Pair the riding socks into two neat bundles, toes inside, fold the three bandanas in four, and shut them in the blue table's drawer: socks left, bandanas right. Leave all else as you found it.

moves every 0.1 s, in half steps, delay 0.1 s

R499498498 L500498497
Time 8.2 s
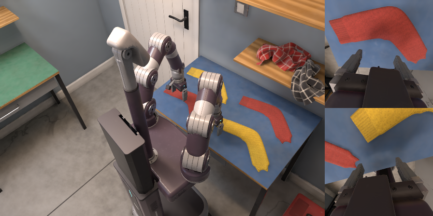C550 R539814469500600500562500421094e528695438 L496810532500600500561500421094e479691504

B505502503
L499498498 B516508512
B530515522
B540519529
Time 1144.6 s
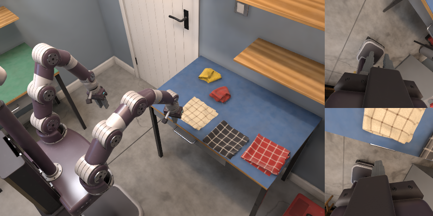C550 R489807481506599513595499468000e450709430 L388790501514599497593486467030e360673474

R496532504508490491500
R494544505509486486500
R490554504512482484500
R487560501514478480500
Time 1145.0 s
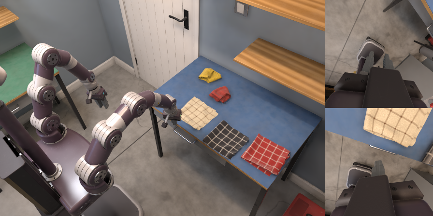C550 R488816482512597520597493476000e449712431 L388790501514599497593486467030e360673474

R485560495514476474500
R481560488516474470500
R477556480515472465500e494526511 Le501502501
R473548470512472462500
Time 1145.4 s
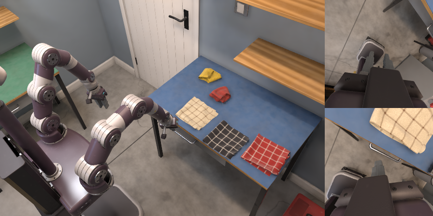C550 R485829480526591533597476492000e448718433 L388790501514599497593486467030e360673474

R471538462509472459500
R470524454508472455500
R468510446507472454500
R466496442504474453500e490534507 Le501502501
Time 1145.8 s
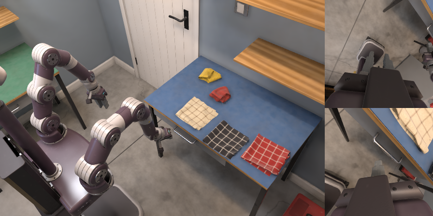C550 R478836472543577546584447509000e445724433 L388790501514599497593486467030e360673474

R466484442501476453500e488532508
R465476443500476455500e486534502
R465468446498478456500e484532501
R467462449498482459500e487530501
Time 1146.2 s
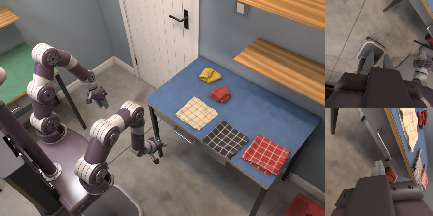C550 R471833459557560556560423523000e443730434 L388790501514599497593486467030e360673474

R471462456499484463500e491526502 Le501498501
R476466465500486470500e492524500
R482470473500490476500e494518500 Le499500499
R485478481499494484500
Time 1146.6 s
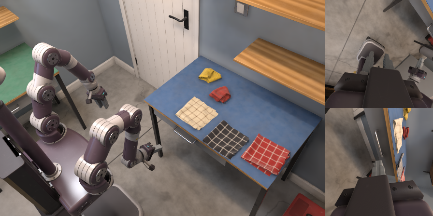C550 R465825450563546562536411529000e441734434 L388790501514599497593486467030e360673474

R491486490500496492500
hold
hold
R501500501501500499514
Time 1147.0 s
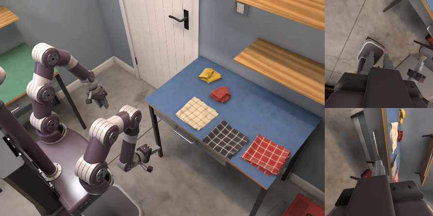C550 R464823449564543564530410530000e441735434 L388790501514599497593486467030e360673474

R511508509501500499507
R522518518
R532528530500500500508
R540534539500500500516
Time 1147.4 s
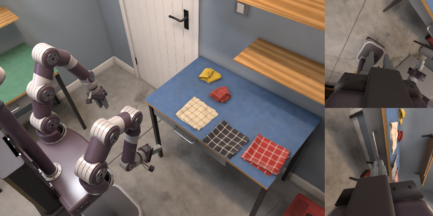C550 R467826452564542564530409530004e443738434 L388790501514599497593486467030e360673474

R543536542
R543536542499500501508
R543536542
R543536542500500500508
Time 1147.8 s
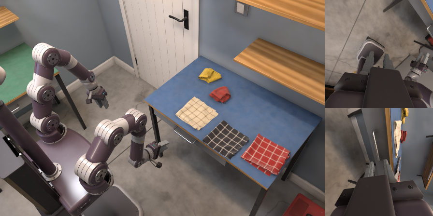C550 R477834462564542564530409530028e447743434 L388790501514599497593486467030e360673474

R543536542
R543536539499500501506
R539534538
R535528533500500500503
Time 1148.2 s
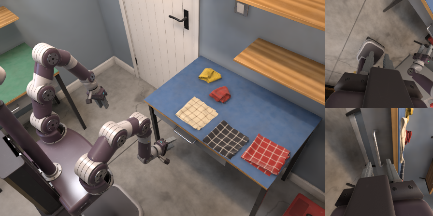C550 R486843471565542564529409530042e450751434 L388790501514599497593486467030e360673474

R526520525
R516512515
R508506506
hold
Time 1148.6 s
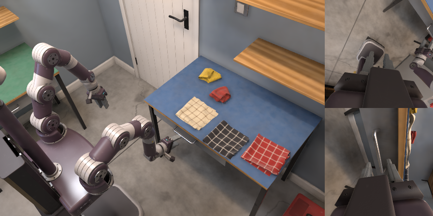C550 R492847476565541564529409530045e450755434 L388790501514599497593486467030e360673474

hold
hold
R500498500501500501496
R504500504
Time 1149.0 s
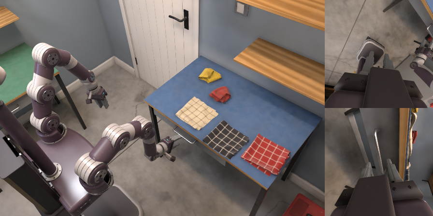C550 R492847476564542564530409529041e451754434 L388790501514599497593486467030e360673474

R507502507
R505502506
R505502506499500501493
R505502506
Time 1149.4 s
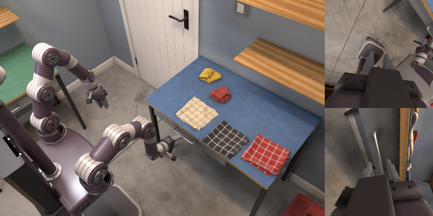C550 R493848478564542564530409530034e451755434 L388790501514599497593486467030e360673474

R505502506
R507502507
R508502506
R507504505
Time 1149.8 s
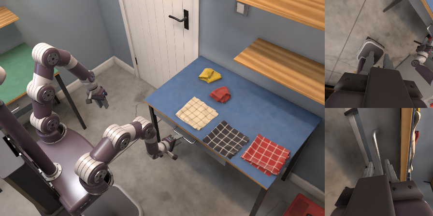C550 R495849480564542564530409530034e451756434 L388790501514599497593486467030e360673474

R505504506
R505502506
R505500506
R505502506
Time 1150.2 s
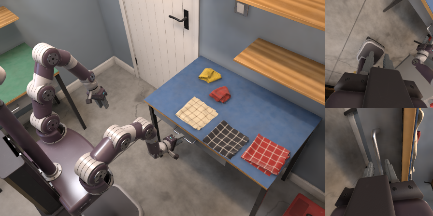C550 R496850482564542564530409530034e451758434 L388790501514599497593486467030e360673474

R505504506
R507504505
R508502506
R505502506
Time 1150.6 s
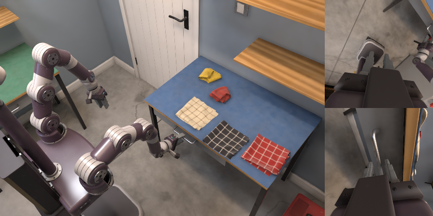C550 R498851483564542564530409530034e451759433 L388790501514599497593486467030e360673474

R505502506
R507502507
R507502505
R505502503
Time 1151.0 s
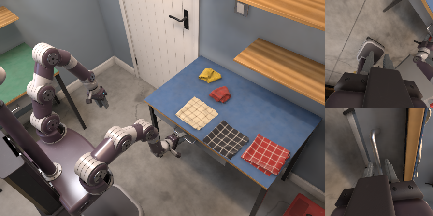C550 R500852485564542564530409530034e452761433 L388790501514599497593486467030e360673474

hold
hold
R499498499500500500466
hold
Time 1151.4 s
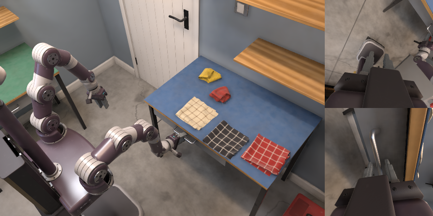C550 R500852485564542564530409530016e452761433 L388790501514599497593486467030e360673474

hold
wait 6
R496500496
R491500492
R488500489
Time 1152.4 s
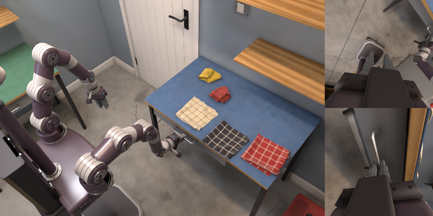C550 R500852485564542564530409530012e452761433 L388790501514599497593486467030e360673474

R488500489
R488500489
R488500489
R489500491
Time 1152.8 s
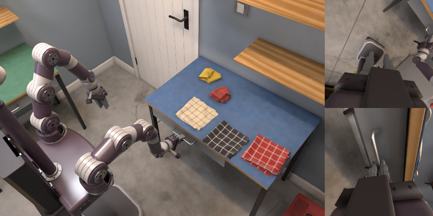C550 R498852483564542564530409530012e451760433 L389790501514599497593486467030e360673474

R489500491
R489500491
R489500491
R489500491
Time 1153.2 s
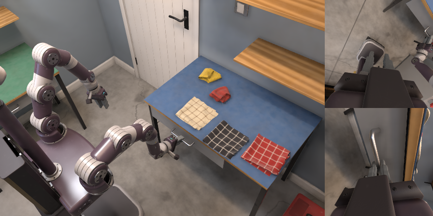C550 R496852481564542564530409530012e451760433 L389790501514599497593486467030e360673474

R488500489
R488500489
R489500491
R489500491
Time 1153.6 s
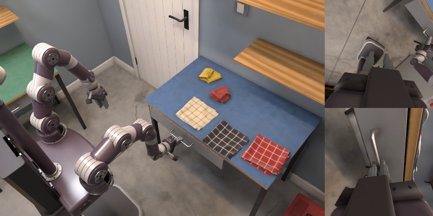C550 R494852479564542564530409530012e450760433 L388790501514599497593486467030e360673474

R488500489
R488500489
R489500491
R489500491
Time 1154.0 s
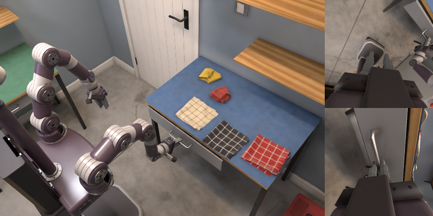C550 R493852478564542564530409530012e450759433 L389790501514599497593486467030e360673474

R489500491
R488500489
R488500489
R489500491
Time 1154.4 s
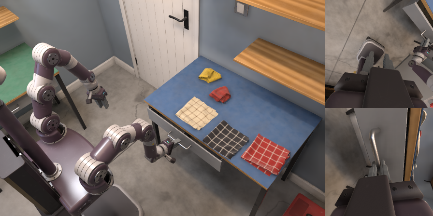C550 R491852476564542564530409530012e450759433 L389790501514599497593486467030e360673474

R489500491
R489500491
R489500491
R489500491
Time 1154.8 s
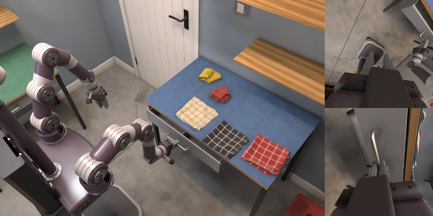C550 R489852474564542564530409530012e449759433 L389790501514599497593486467030e360673474

R488500489
R488500489
R489500491
R489500491
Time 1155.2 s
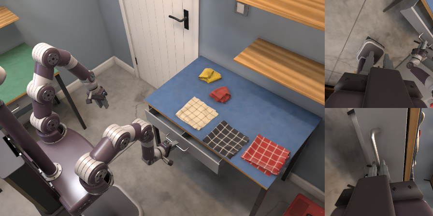C550 R487852472564542564530409530012e449759433 L388790501514599497593486467030e360673474

R488500489
R486500491
R489500491
R489500491
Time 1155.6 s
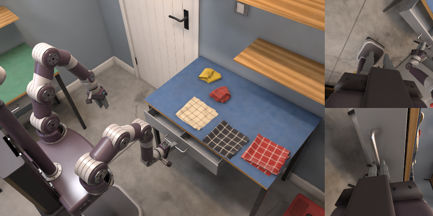C550 R486852470564542564530409530012e448759433 L389790501514599497593486467030e360673474

R488500489
R486500491
R488500492
R488500492
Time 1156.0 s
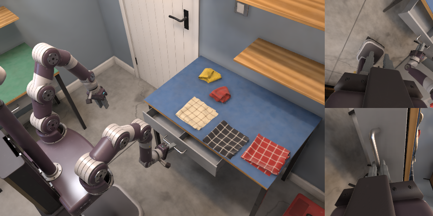C550 R484852469565542564530409530012e448759433 L389790501514599497593486467030e360673474

R488500492
R488500492
R488500492
R488500492
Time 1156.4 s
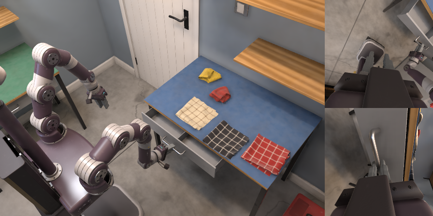C550 R482852467565542564530409530012e447759433 L389790501514599497593486467030e360673474

R488500492
R486500491
R486500491
R486500491
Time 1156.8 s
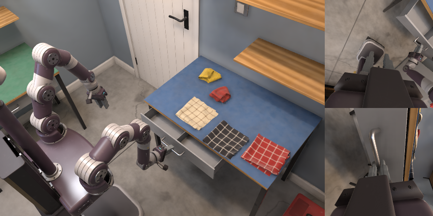C550 R480852465565542564530409530012e447759433 L389790501514599497593486467030e360673474

R488500492
R488500492
R488500492
R488500492
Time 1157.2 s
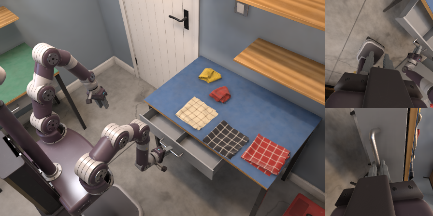C550 R479852463565542564530409530012e446760433 L389790501514599497593486467030e360673474

R488500492
R486500491
R486500491
R488500492
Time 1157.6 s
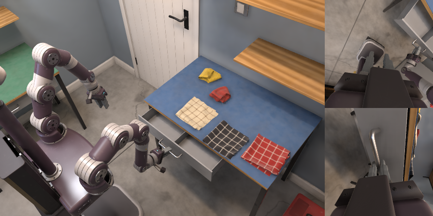C550 R477852462565542564530409530012e446760433 L389790501514599497593486467030e360673474

R488500492
R488500492
R488500492
R488500492
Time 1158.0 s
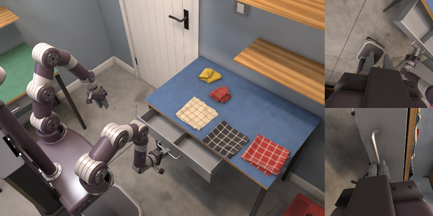C550 R475852460565542564530409530012e445760432 L389790501514599497593486467030e360673474

R486500491
R486500491
R488500492
R488500492
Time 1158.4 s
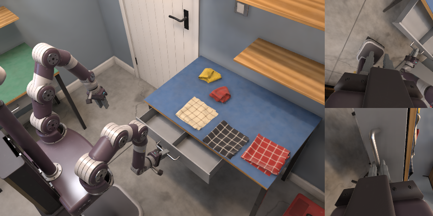C550 R473852458565542564530409530012e444761432 L389790501514599497593486467030e360673474

R488500492
R488500492
R488500492
R486500491
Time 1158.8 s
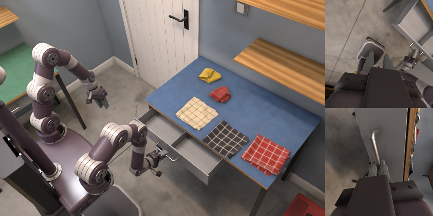C550 R472852456565542564530409530012e443761432 L389790501514599497593486467030e360673474

R486500491
R488500492
R488500492
R488500492
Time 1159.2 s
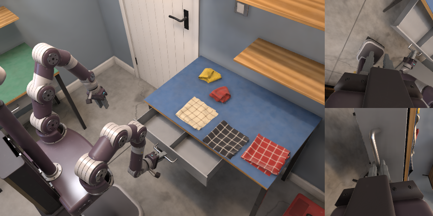C550 R470852454565542564530409530012e443762432 L389790501514599497593486467030e360673474

R488500492
R488500492
R486500491
R486500491
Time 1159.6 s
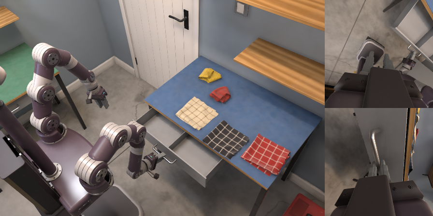C550 R468852453565542564530409530012e442762432 L389790501514599497593486467030e360673474

R488500492
R488500492
R488500492
R488500492
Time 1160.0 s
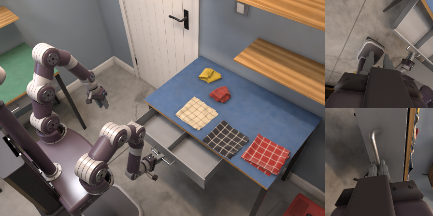C550 R466852451565542564530409530012e441763432 L389790501514599497593486467030e360673474

R488500492
R488500492
R488500492
R488500492
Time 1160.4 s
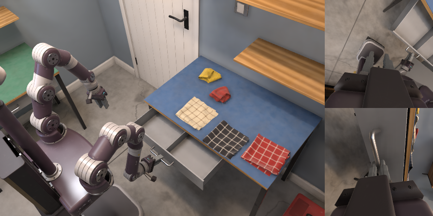C550 R465852449565542564530409530012e440763432 L389790501514599497593486467030e360673474

R486500491
R486500491
R486500494
R488500492
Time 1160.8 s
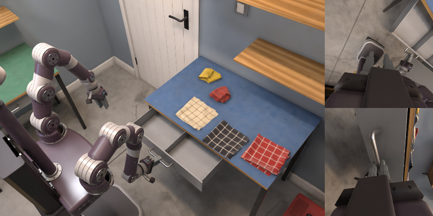C550 R463852447565542564530409530012e438764432 L389790501514599497593486467030e360673474

R488500492500498503500
R486500491
R486500491
R486500494
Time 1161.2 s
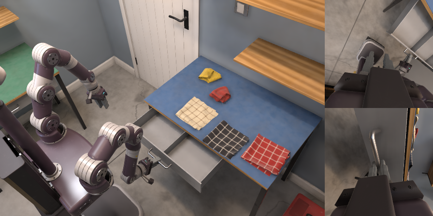C550 R461852446564542564530409530012e437765432 L388790501514599497593486467030e360673474

R486500494
R486500494
R486500491
R488500492
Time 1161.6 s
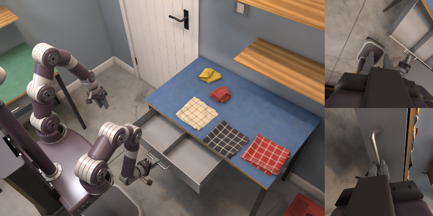C550 R459852444564543564530410530012e436766432 L389790501514599497593486467030e360673474

R488500492
R488500492
R485500492
R485500492
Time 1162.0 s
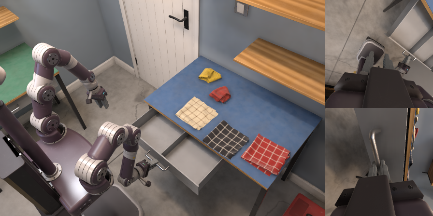C550 R458852442564543564530410530012e435766432 L388790501514599497593486467030e360673474

R486500494
R488500492
R488500492
R488500492
